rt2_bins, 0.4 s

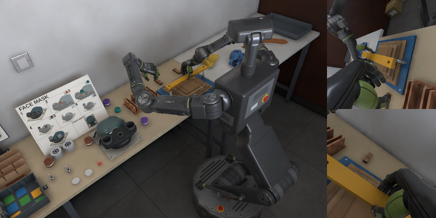R 489 -61 115, 0 8 -100, 100 1 0, 34, tips 16 21 124, 21 70 125, 4 70 125, -12 69 122, -27 67 109. L 559 171 176, 30 -21 -93, 58 82 0, 26, tips 15 -26 124, 21 -68 125, 4 -67 125, -13 -68 122, -28 -70 110. Base. Camera -506 902 1128, 58 -44 -69, -65 -76 -7

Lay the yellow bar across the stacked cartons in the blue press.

0 122 128 126 128 127 128 205 126 127 128 128 128 128 128 128 128 128 128 128 128 128 128 128 128 128 128 128 128 185 128 128 128 128 128 128 128 128 128 128 128 128 128 128 128 128 128 128
